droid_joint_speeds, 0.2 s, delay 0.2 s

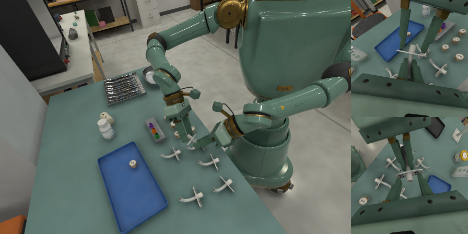R joints 21 74 -20 114 98 -71 -38, 468 -358 168, 43 32 -84, 90 -15 40, 42. L joints 66 -24 -70 42 86 -45 127, 484 -319 148, 12 -81 -57, -90 16 -41, 10. Torso joints 348. Camera 879 -240 660, -69 -25 -68, -22 97 -13

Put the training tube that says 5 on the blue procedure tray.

[-0.01, 0.02, 0.01, 0.00, 0.02, 0.01, -0.01, 1.00, 0.00, 0.00, 0.00, -0.01, 0.00, 0.00, -0.01, 1.00, 0.000]
